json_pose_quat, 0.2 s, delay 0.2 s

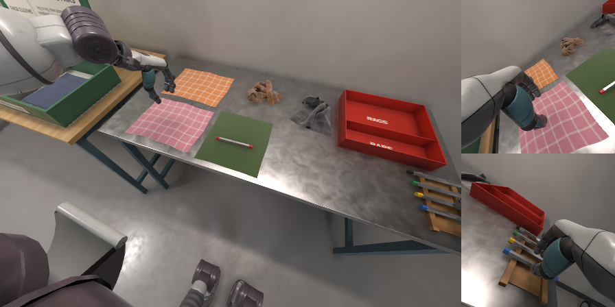R 599 -586 56, 29 1 -96, 96 5 29, 25, tips 22 35 153, 30 80 154, 6 80 154. L 567 467 193, -1 0 -100, -100 0 1, 50, tips 21 -23 153, 30 -93 155, 6 -93 154. Base. Head 24 57. Camera 197 29 585, 49 22 -84, 41 -91 0
{"right": {"position": [0.599, -0.586, 0.056], "rotation": [0.101, 0.680, 0.718, 0.106], "gripper": 0.025, "thumb": [0.022, 0.035, 0.153], "index": [0.030, 0.080, 0.154], "middle": [0.006, 0.080, 0.154]}, "left": {"position": [0.567, 0.467, 0.193], "rotation": [0.004, 0.707, -0.707, -0.001], "gripper": 0.050, "thumb": [0.021, -0.023, 0.153], "index": [0.030, -0.093, 0.155], "middle": [0.006, -0.093, 0.154]}, "base": [0.000, 0.000, 0.000], "head": [0.421, 1.001]}

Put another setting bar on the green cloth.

{"right": {"position": [0.599, -0.586, 0.034], "gripper": 0.024, "index": [0.030, 0.081, 0.155], "middle": [0.006, 0.081, 0.154]}, "left": {"index": [0.030, -0.094, 0.154]}, "head": [0.420, 1.001]}
